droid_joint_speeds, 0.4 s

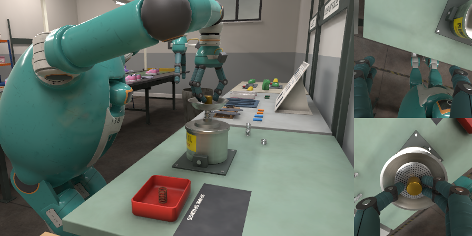R joints 118 54 -70 106 105 -96 -132, 450 -74 201, 0 0 -100, -86 -51 0, 30, tips 0 -24 146, 12 23 146, -12 23 147. L joints 148 73 -96 129 -56 80 -10, 340 135 239, -1 0 -100, 0 -100 0, 126, tips 0 75 146, 12 -74 146, -12 -74 146. Torso joints 414. Base. Camera 440 -880 333, -10 97 -24, 99 11 -1

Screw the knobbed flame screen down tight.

[0.00, 0.00, 0.00, 0.00, 0.00, 0.00, 0.00, 0.96, 0.000, 0.035, -0.013, 0.000, -0.028, -0.007, 0.000, -0.029, -0.007, 0.00, 0.00, 0.00, 0.00, 0.00, 0.00, 0.00, 0.00, 0.000, 0.000, 0.000, 0.000, 0.000, 0.000, 0.000, 0.000, 0.000, 0.000, 0.000, 0.000, 0.000]
